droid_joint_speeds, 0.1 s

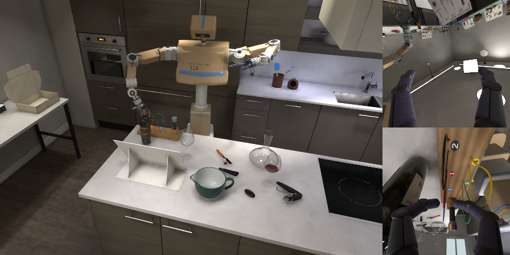R joints 87 63 -120 82 -40 28 -54, 388 -386 145, 10 49 -87, -98 20 0, 23, tips 0 -20 130, 0 20 131. L joints 55 113 -58 142 9 22 -5, 329 246 559, 57 -82 -7, 81 55 20, 126, tips 0 75 146, 0 -74 147. Torso joints 746. Base. Camera 2128 49 1190, -84 -5 -53, -7 100 2

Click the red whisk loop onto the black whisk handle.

[-0.08, -0.04, 0.02, -0.01, 0.07, -0.04, 0.03, 0.81, 0.000, 0.000, 0.000, 0.000, 0.000, 0.000, 0.00, 0.00, 0.00, 0.00, 0.00, 0.00, 0.00, 0.00, 0.000, 0.000, 0.000, 0.000, 0.000, 0.000, 0.000, 0.000, 0.000, 0.00]
